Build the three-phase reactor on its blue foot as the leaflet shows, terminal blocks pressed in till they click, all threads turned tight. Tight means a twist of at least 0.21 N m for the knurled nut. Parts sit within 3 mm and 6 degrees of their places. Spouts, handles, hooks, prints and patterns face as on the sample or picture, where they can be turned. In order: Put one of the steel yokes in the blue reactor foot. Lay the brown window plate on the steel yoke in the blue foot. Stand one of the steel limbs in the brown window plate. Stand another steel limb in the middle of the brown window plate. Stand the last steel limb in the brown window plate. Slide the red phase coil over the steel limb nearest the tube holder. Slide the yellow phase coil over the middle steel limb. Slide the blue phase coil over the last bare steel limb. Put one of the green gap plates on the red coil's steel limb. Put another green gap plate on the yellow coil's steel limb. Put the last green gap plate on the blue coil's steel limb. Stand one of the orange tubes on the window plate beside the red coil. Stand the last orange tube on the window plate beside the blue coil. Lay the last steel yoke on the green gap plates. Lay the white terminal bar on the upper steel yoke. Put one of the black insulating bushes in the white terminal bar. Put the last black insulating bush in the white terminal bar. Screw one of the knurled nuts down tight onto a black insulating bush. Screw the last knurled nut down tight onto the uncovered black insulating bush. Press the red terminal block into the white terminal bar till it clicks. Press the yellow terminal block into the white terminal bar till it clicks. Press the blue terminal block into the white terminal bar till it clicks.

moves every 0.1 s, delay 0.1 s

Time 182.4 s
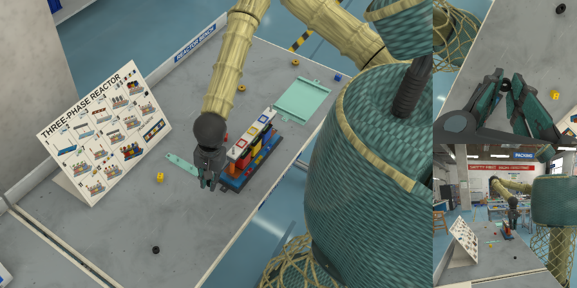C550 R496767445499600500406499534017e541662547

R524475539e544483533
R524477539e546484532
R524480539e547488530
R523485537e545492527
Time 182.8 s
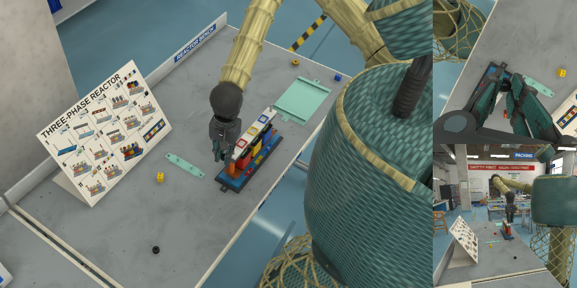C550 R507757462499600500406499534017e561655561

R516498526
R508510514
R502511505
hold
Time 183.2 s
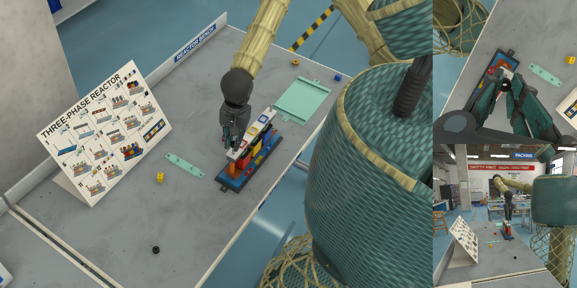C550 R511759470500600500406500534017e569656566

hold
hold
hold
R500500499
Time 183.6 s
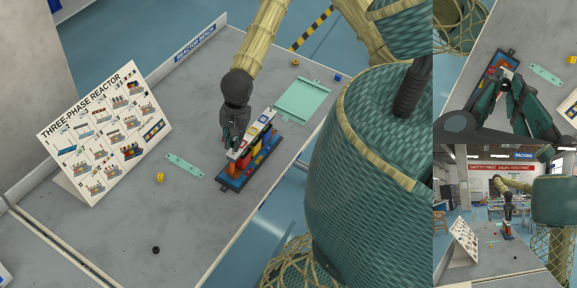C550 R512759470500600500406500534017e569656566

R500500499
hold
R499500499
hold
hold
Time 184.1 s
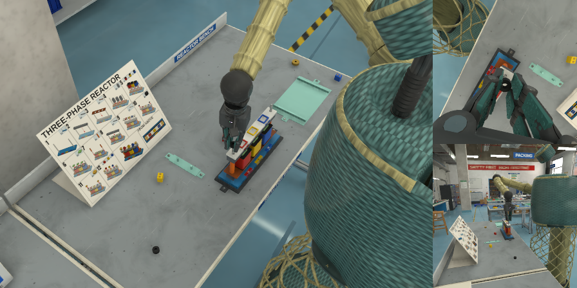C550 R511759469500600500406500534017e568656565

hold
R501502500
R501504500
R500505500
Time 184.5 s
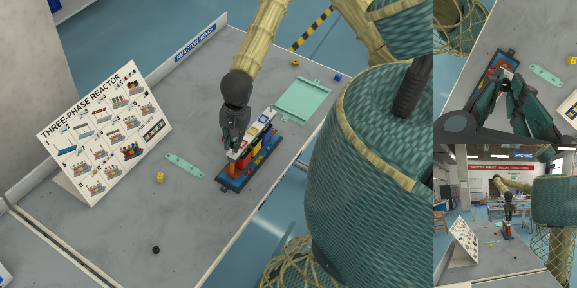C550 R512759469500600500406500534017e568656565

R500505500
R500505500
R500505500
R500504500e499506502
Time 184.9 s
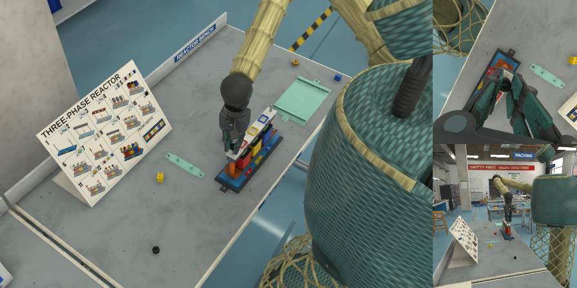C550 R512762469500600500406500534017e567657565

R500504500
R500505500
R500506499
R500505499
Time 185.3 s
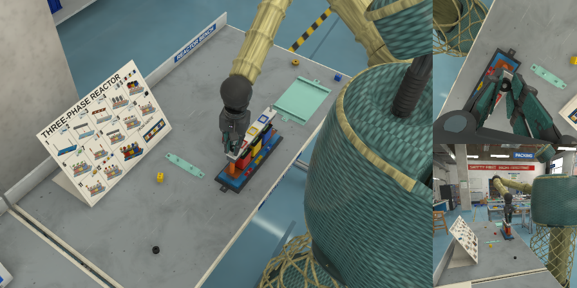C550 R512764469500600500406500534017e567659566

R500505500
R500505500
R500505500
R500504499
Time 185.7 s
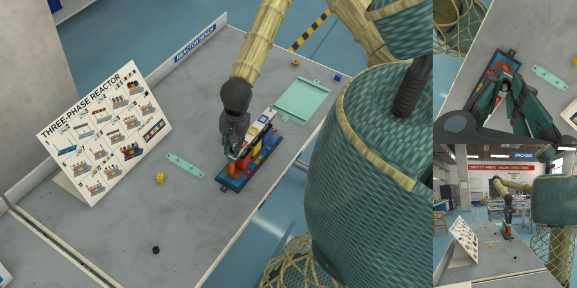C550 R512766469500600500406500534017e566660566

R500504499
R500505500
R500505500
hold
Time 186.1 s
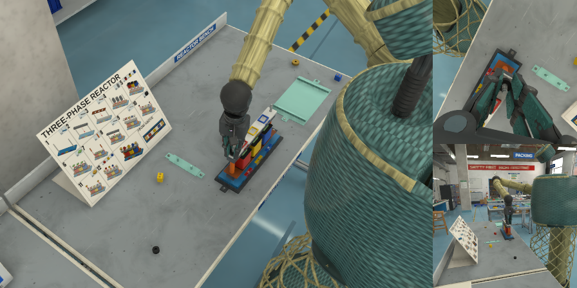C550 R512768469500600500406500534017e565661565

hold
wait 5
R501500499500500500517
hold
R500500500
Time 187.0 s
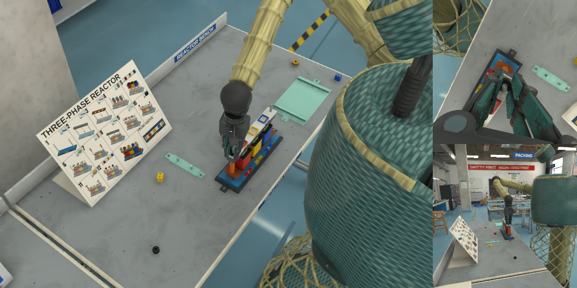C550 R512768469500600500406500534022e565661565

hold
R499494500e503500502
R499482499500501500500e506493501
R492475491500502500512e498486494
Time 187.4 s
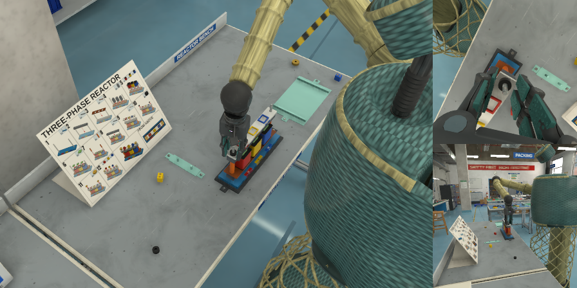C550 R512766469500600500406500534034e566660566

R480474478500503500500e482485483
R470485466500504499500e465492473
R465501461500504500500e456501468
R465513460500504500500e452509466
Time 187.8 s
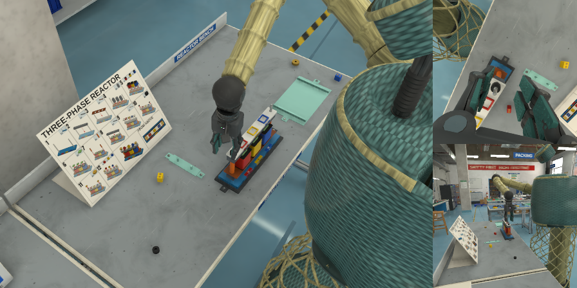C550 R502758459500600500408500539046e553656555

R466519461500504500500e454515467
R466523462500504501500e457518466
R466525463500504501500e460518464
R467526463499504501500e463520464
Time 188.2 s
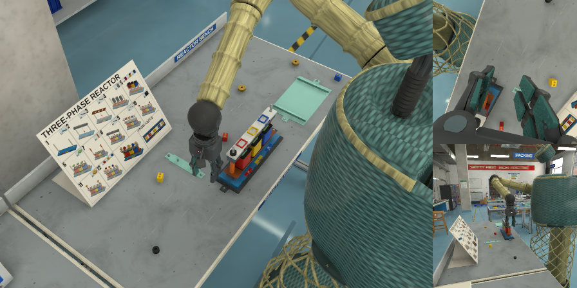C550 R488766442500600500410500545046e534663540

R467526462499504501500e465521463
R467526463500504501500e467523462
R467526464500504501500e470523462
R467527463500504501500e472524461
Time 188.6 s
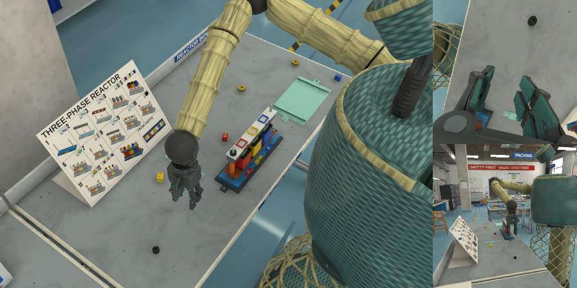C550 R473777426501600500413501550046e519673523

R467527464500504501500e475525462
R468528464500504501500e477527461
R469529465500504501500e479528460
R475527471500503501500e484524466
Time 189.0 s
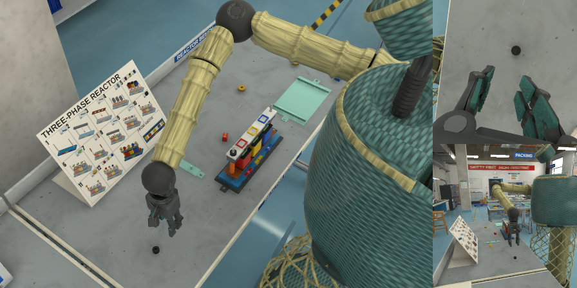C550 R459789410501600500416501555046e509685505

R484524483500502501500e490518477
R492518493e496511490
Re499506498
R500502500
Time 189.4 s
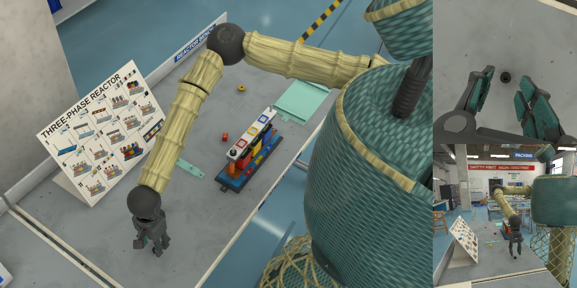C550 R453798403501600500418501557046e506690499

hold
hold
R500508501
R500516501
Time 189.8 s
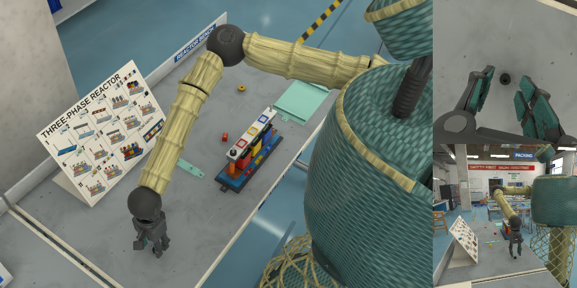C550 R453798403500600500418500557046e506691499

R500516500500501500500
R500511500e500510501
R500507500e501512504
R500504500e501513504
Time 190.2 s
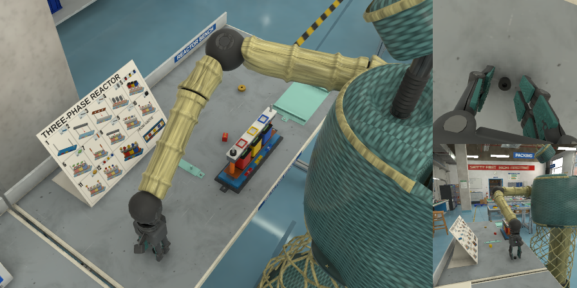C550 R453804403500600500418500558046e506696498

R500502500
hold
hold
R501499500500500500462
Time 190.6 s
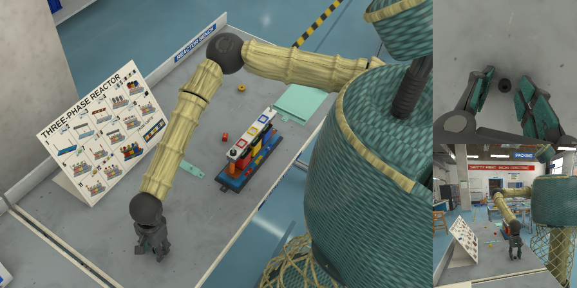C550 R453805403500600500418500558047e506697499

R500500500
hold
hold
hold
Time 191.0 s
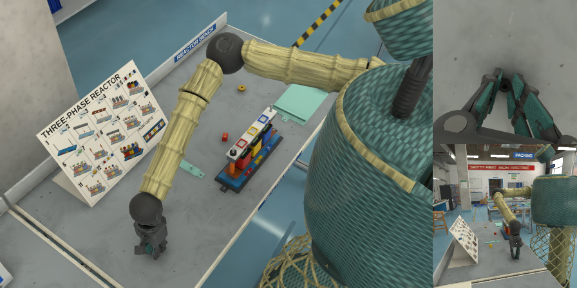C550 R453805403500600500418500558017e506697499

hold
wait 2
R502490505
R505481512
R511478526e511481528
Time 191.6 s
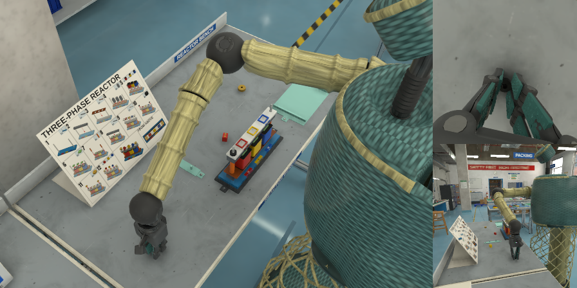C550 R453803404500600500418500558017e507694502

R517480539e517482540
R519481546e521482545
R520483547e523482544
R519483547e525483543
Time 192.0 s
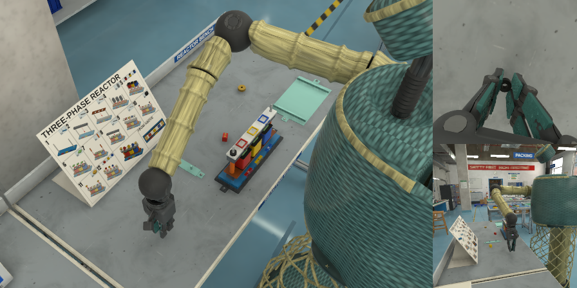C550 R460794421499600500418500558017e515686520

R520484548e528483543
R521485548e529483540
R521484548e531483539
R522484547e533484538
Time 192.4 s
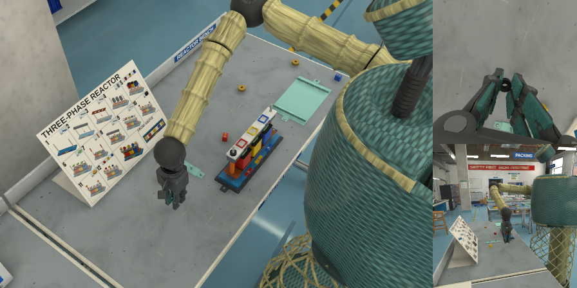C550 R469787441499600500418500558017e528678538

R524484546e536484538
R526485544e537484535
R528485543e540484535
R530484542e542485533
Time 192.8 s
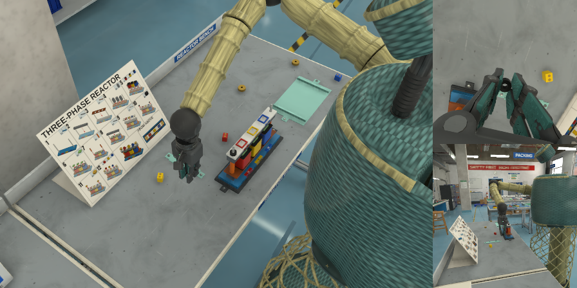C550 R480780461499600500418500558017e545671553

R532484540e544486532
R534484539e546487530
R535484537e547486527
R537484535e550487526
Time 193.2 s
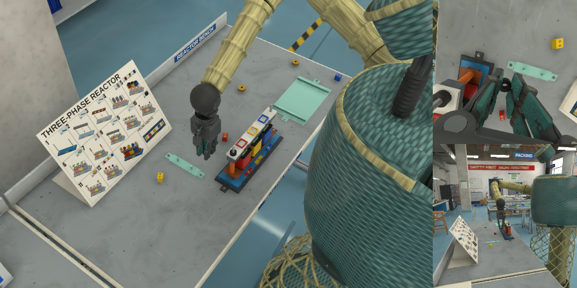C550 R494773479499600500418499558017e565665567

R538484534e552488524
R540484532e553489521
R541484530e555490519
R542485529e559490518
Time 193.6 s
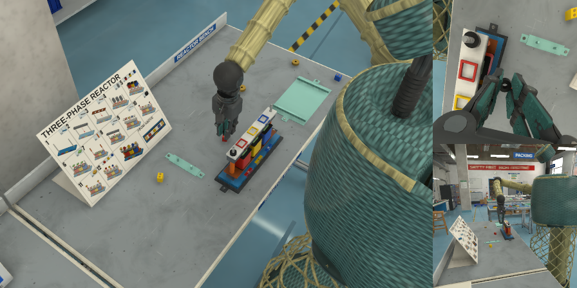C550 R511766493499600500418499558017e589661576

R543485529500500499500e561494515
R543485529e564497513
R542486529e566499511
R542488529e566502507
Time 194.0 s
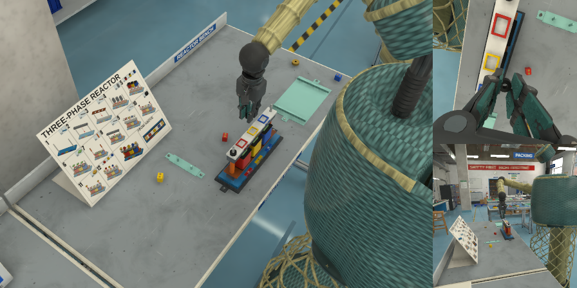C550 R529760506499600500418499558017e617659582

R540491527e563505504
R529499520
R517507511
R505507505
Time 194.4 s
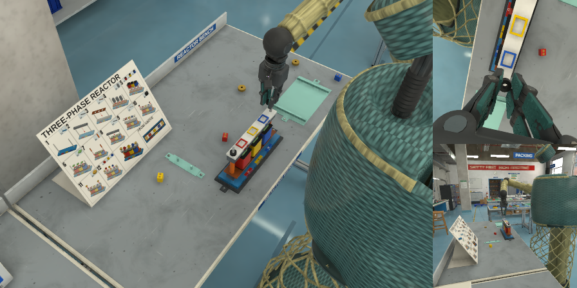C550 R544757516499600500418499558017e637662583

hold
hold
hold
R500500500
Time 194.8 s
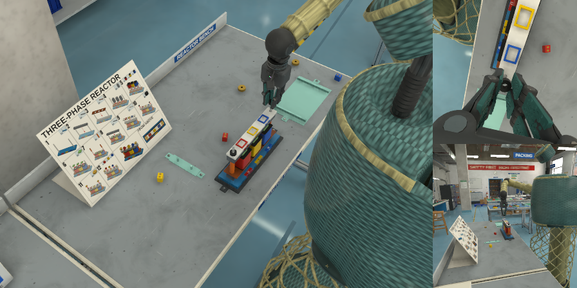C550 R545759516500600500418500558017e637662583

R500502500
R501504500
R500504500
R500504500
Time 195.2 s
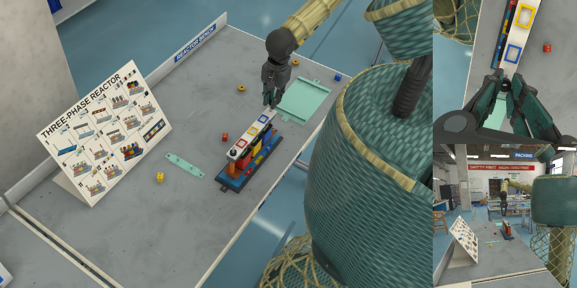C550 R545760517500600500418500558017e637663584

R500505499
R500505499
R500505499
R500505500
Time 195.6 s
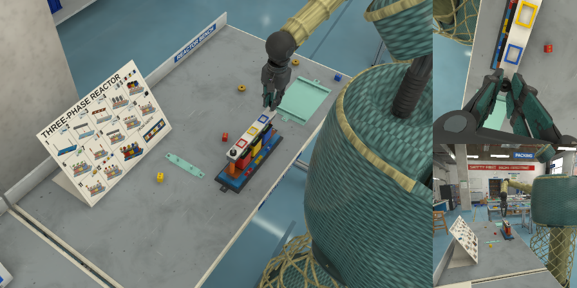C550 R545762517500600500418500558017e636664584

R500505500
R500505500
R500505500
R500505499
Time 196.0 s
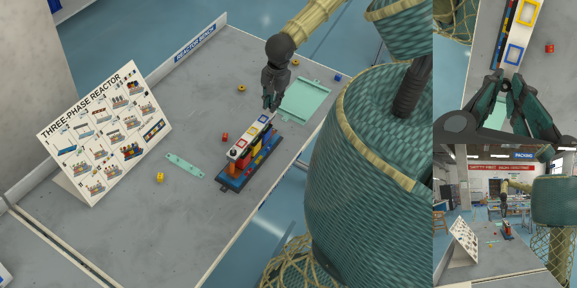C550 R545764517500600500418500558017e635665584

R500505499e499507502
R500505500e500506502
R500505500
R500504499
